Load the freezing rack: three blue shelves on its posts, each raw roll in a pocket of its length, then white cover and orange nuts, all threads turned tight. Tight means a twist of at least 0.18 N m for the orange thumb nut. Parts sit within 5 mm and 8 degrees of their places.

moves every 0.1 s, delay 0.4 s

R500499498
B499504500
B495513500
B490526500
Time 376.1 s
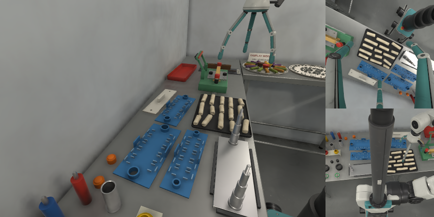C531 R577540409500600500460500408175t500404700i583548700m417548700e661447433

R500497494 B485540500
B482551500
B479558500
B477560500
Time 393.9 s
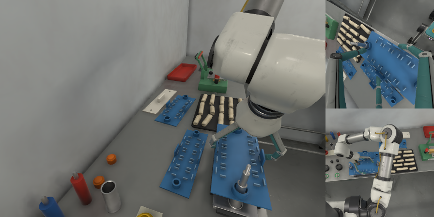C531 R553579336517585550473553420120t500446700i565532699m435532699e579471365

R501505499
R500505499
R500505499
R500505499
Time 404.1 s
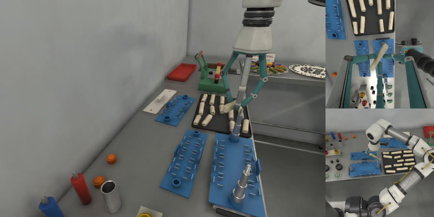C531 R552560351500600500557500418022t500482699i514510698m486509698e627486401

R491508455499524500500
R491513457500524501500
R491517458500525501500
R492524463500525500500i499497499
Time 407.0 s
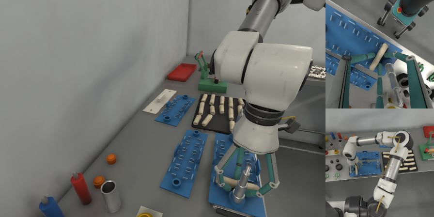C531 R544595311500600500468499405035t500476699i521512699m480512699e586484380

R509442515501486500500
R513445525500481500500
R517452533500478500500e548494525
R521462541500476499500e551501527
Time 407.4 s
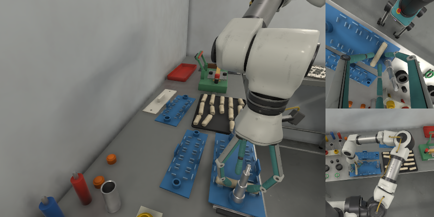C531 R544587311500600499469499405038t500474699i522513699m478513699e589481381

R524471546501476499500
R525480549501476499500
R526486552501476500500
R526492552501475500500
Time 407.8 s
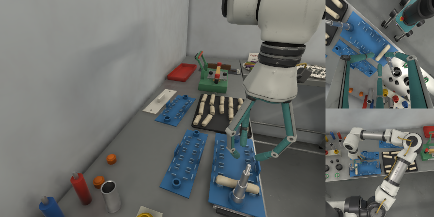C531 R548569319499600500487499401038t500474699i522513699m478513699e602476387

R527496553501475500500e556525521
R527500552501475499500
R526502553501476499500
R526505552501476500500
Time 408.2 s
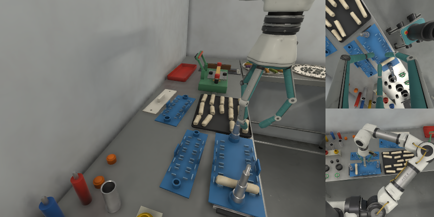C531 R555561335500600500515500401038t500474699i522513699m478513699e619479397

R526507553501476500500
R527508552501475500500
R527509552501475499500
R526511552501475499500
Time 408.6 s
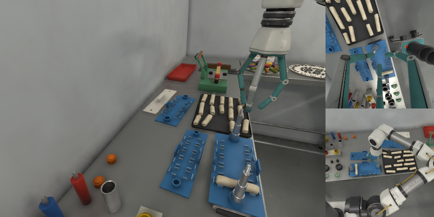C531 R564561354500600500542500409038t500474699i522513699m478513699e637488403

R525513552501475500500
R525516550501475500500
R525520549501476500500
R524528546501476500500
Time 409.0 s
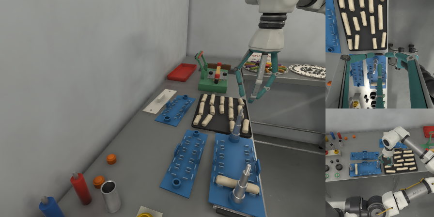C531 R572564372500600500566500425038t500474699i522513699m478513699e654499406

R521537542501477500500
R516544532501482500500
R512546521501488500500
R506538510501494500500
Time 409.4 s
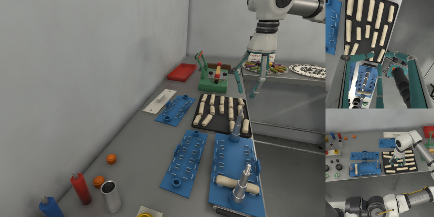C531 R580569390500600500584500446038t500474699i522513699m478513699e667509406

R503527503
R501514500
hold
R500501498
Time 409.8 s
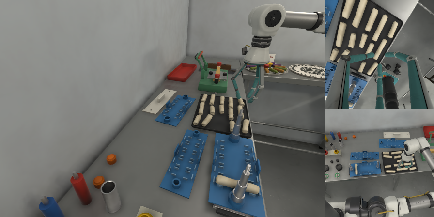C531 R586583402500600500594500466038t500474699i522513699m478513699e674515404

R500499498
hold
hold
hold
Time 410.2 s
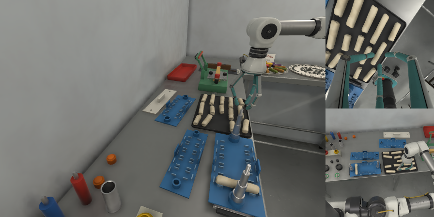C531 R586590404500600500595500468038t500474699i522513699m478513699e675516404

hold
R500498498
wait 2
R501506499
R501514499
R501521499
R500521499t500502500i498499500m502499500
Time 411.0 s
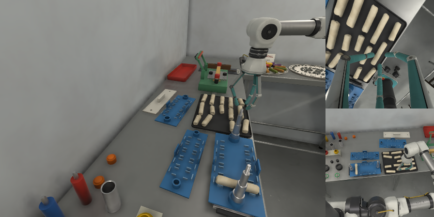C531 R586590403500600500595500468038t500474699i522513699m478513699e675516404

R500516499t500504500i496498500m504498500
R500510499i496498500
Rt500504500i496498500m504498500
Rt500504500i496498500m504498500
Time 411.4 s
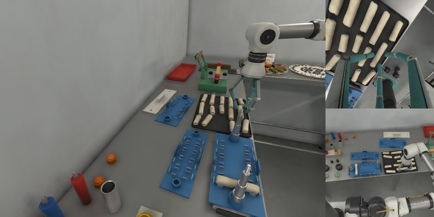C531 R586595404500600500595500468038t500474699i522513699m478513699e675517404

R501499498t500499500i500499500m500499500
R501498498t500503499i496497498m505497498
R501493498t500504499i496497498m505496498
R500486498i495497498m505497498
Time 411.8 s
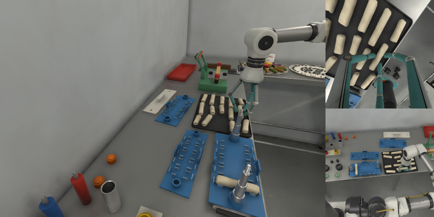C531 R586599404500600500595500468028t500479699i517510699m483510700e675517404

R498475494500499500500t500505499i496497499m503497499
R494467488500497500500
R489461479500492500500m503497499
R484461470500486500500
R482463466500481500500
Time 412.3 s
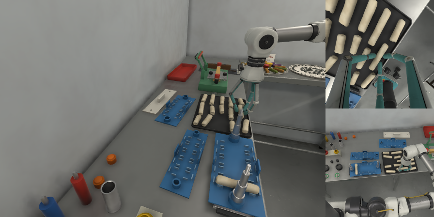C531 R586597403500600500595500468024t500479699i514509698m486509698e675517404

R481467465500478500500
R482469466500477500500
R482470466500476500500
R482471466500476499500e475481503
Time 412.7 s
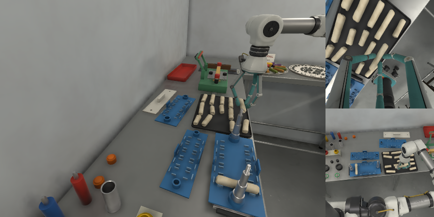C531 R583586398500600500597500475022t500480699i513509698m487509698e672515405

R482471465499476500500e473480502
R482472465500476500500e473478501
R482472465499476500500
R482472465500476500500
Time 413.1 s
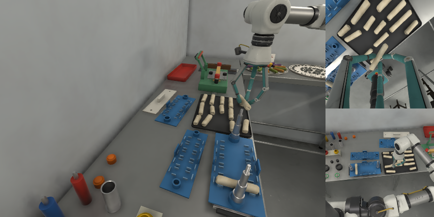C531 R577576387500600500600500501021t500480699i513509698m487509698e664510406

R482472465500476500500
R482472465500476500500
R481474465500476500500
R480481464499476500500
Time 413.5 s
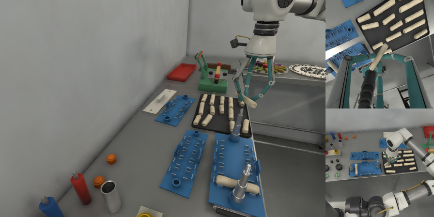C531 R571567376500600500596500529021t500480699i513509698m487509698e654502407

R480491463500477500500e467487495
R483509467499477500500e473493496
R486524473500476500500
R491536480500476500500
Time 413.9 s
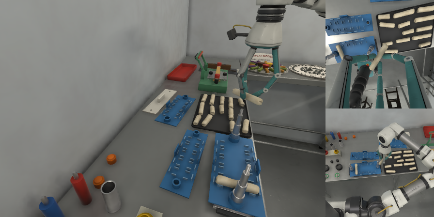C531 R565558364500600500584500554021t500480699i513509698m487509698e642495406

R494542486500476501500
R496545490499477501500
R498547493499477501500
R499549496500481500500e495518503
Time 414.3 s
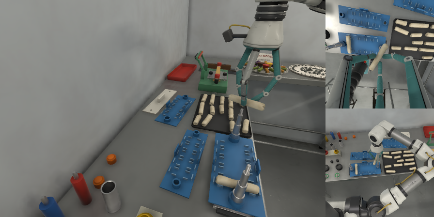C531 R559559353500600500566500575021t500480699i513509698m487509698e631492404

R499548497500487500500
R500539498500493500500
R500528498
R501514498
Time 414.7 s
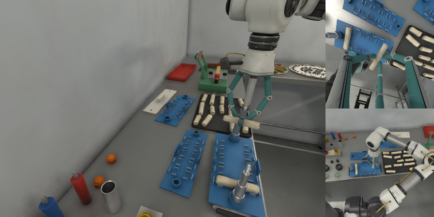C531 R557576349500600500541500591021t500480699i513509698m487509698e626499404

hold
R501500498
hold
Rt500504499i497497499
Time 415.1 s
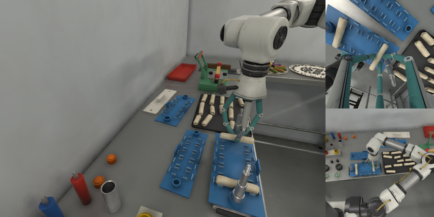C531 R557588349501600500532500595021t500480699i513509698m487509698e624502405

hold
R500501499
R500504500
R500508500
R500510499
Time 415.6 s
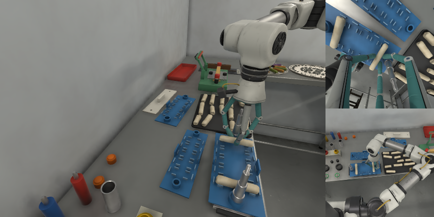C531 R557590349500600500532500595021t500480699i513508698m487509698e624503405

R500510499t500502500i499499500m501499500
R500507499501499501500t500499500i500500501m500500501
R500504499i501500500m499500500
Rt500498500i502501500m498501500
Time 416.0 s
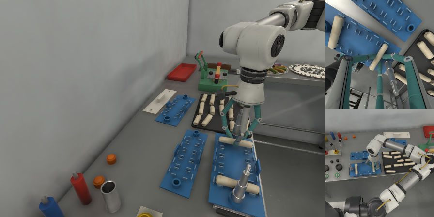C531 R557592349500600499532500595021t500480699i512508698m487508698e624503405

R500496498500500500500t500498499i502501499m498501499
R500490498t500497500i503501500m497502500
R500477499500501500500t500497500i504502500m496502500
R501462499500502500500i505502501m495502501
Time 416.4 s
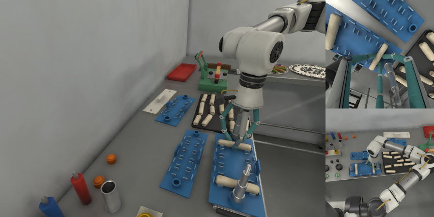C531 R557594349500600500532500595023t500479699i513509698m487509699e624504405

R501450501500507501500i505502501m495502501e512482500
R501446502499514501500e516481500
R500446506499520502500
R499449509499523502500i501501500
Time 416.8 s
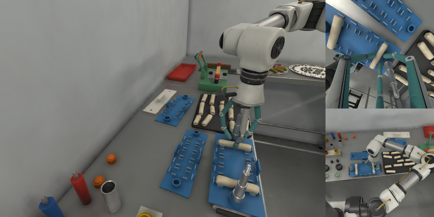C531 R557590349500600500532500595031t500475699i517511698m483511698e624504405

R498453514499524502500
R497457519499525502500
R496464527499525502500m499500500
R495473534499525502500
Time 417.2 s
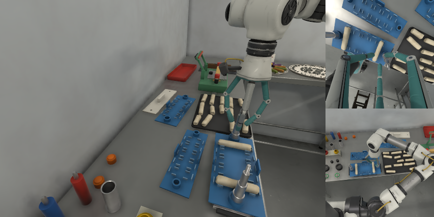C531 R557573351498600499547502588037t500475699i521512699m479513699e628497405

R495484540499525502500e520502502
R494496543499525502500e521506503
R494506544499525503500e518508502
R494513543500525503500
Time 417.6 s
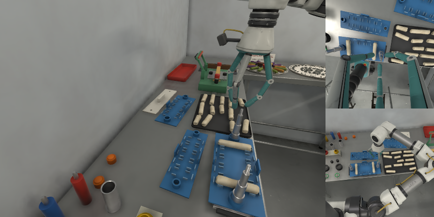C531 R555560358495600499570505571037t500475699i521513699m478513699e633494405

R494518541500525503500
R494521539500524503500
R494524538499524503500
R494525538499524503500
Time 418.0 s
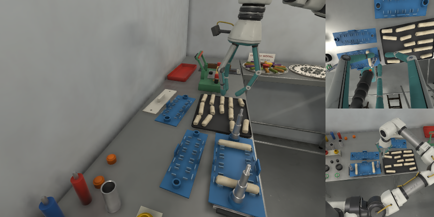C531 R552559374492600499589508545038t500475699i521513699m478513699e641496406

R495526537499525502500
R494526537500525502500
R494527537500525502500
R494527537500525503500
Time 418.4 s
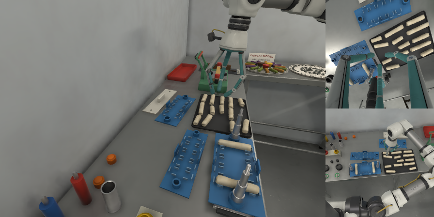C531 R550566386489599500597511522038t500475699i521513699m478513699e644500407

R495529537499522503500
R495532536500518503500e500507501
R495532529500512502500e496508501
R497527518e495507501
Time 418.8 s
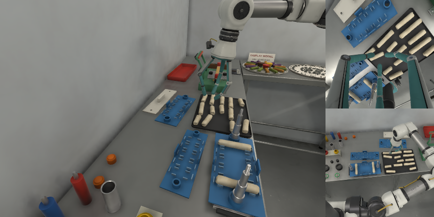C531 R547575399487599502599513493038t500475699i521513699m478513699e645503407

R499518507e498507501
Re500502500
R501501499
hold
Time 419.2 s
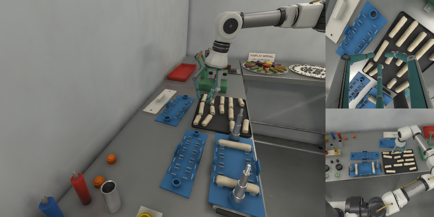C531 R545586411485599504595515473038t500475699i521513699m478513699e645506408

hold
hold
R500502499
R500507499
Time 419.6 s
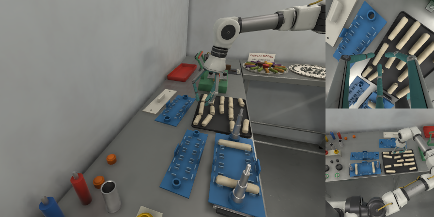C531 R545589412485599504595516473038t500475699i521513699m478513699e644507408

R500515499
R500521499
R501520498
R501515498
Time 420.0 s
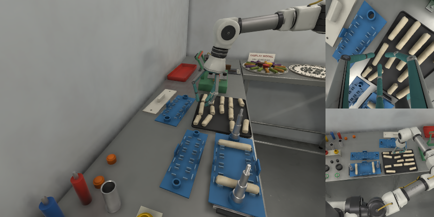C531 R545590412485599504595516473038t500475699i521513699m478513699e644507408

R501508498
hold
hold
Rt500502500i499499500m502499500
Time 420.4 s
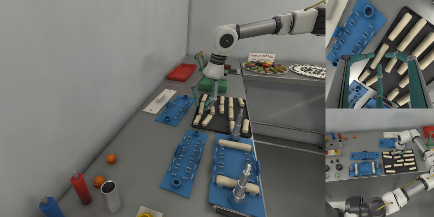C531 R545597412485599504595515473038t500475699i521513699m478513699e643509408

Rt500504500i497498500m504498500
hold
Rt500504500i497498500m504498500
Rt500504500i497498500m504498500
Rt500499500i497498500
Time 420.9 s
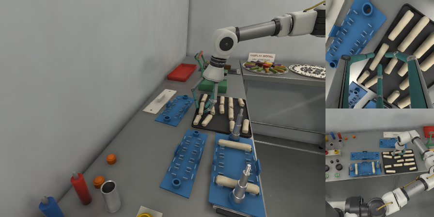C531 R545599412485599504595516473037t500475699i521513699m478513699e643509408

Rt500501500i500499500m501499500
Rt500505499i495497498m505496498
R500497499
R500492499t500505499i495497499m505496498
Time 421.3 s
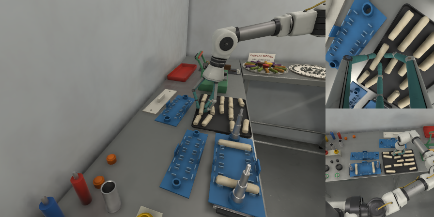C531 R545599412485599504595516473028t500480699i518511699m483511700e643509408

R500484499t500505499
R501469497i497497499
R501456493m504497499
R503447483
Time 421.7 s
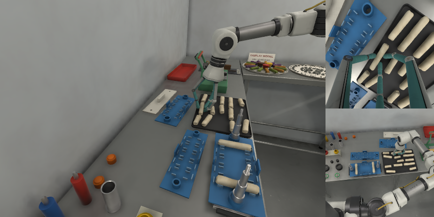C531 R545598412485599504595516473023t500480699i514510698m486509699e643509408

R503446471500498500500
R505454460500492499500
R505464454500484499500
R506473454500479499500
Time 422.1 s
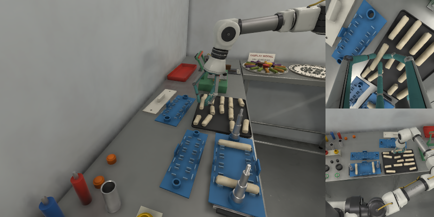C531 R545589411485599504595516473021t500481699i513509698m487509698e645508408

R505477456500476500500
R505479458500475500500e501492498
R504479458500475500500
R504480458500475500500
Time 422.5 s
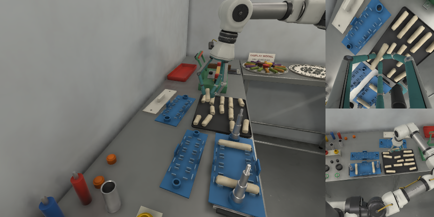C531 R546574399485599503597516483021t500481699i513509698m488509698e646504407

R505481458499475499500
R505482458499475499500
R505483458499475500500
R505486456500475500500
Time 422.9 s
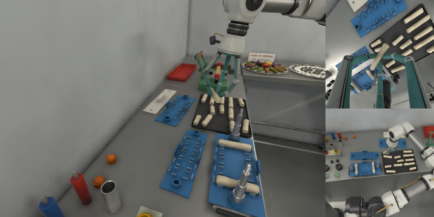C531 R548567385484599499598516511021t500481699i513509698m488509698e646501407

R505489456500475500500e490492498
R505494455500474500500
R504499455500475500500
R505506457500475500500
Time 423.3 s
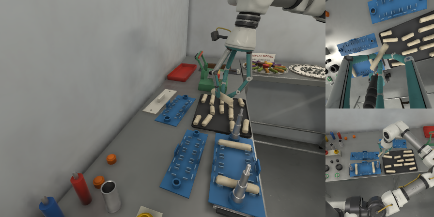C531 R550562371486599494591515539021t500481699i513509698m488509698e643499407

R504514459499475500500
R503523464499475500500
R503530469499475500500
R503536476500475500500
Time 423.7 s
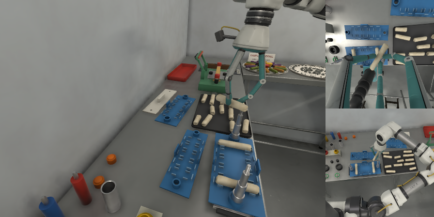C531 R552560356488599491576515564021t500481699i513509698m488509698e639496406

R502541482500476500500e488514501
R501546488500479500500e490515501
R501548492500484500500
R501540495
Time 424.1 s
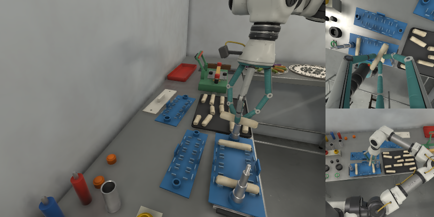C531 R553568345491599487554515583021t500481699i513509698m488509698e632498405

R501529497500496500500
R501515498
hold
hold
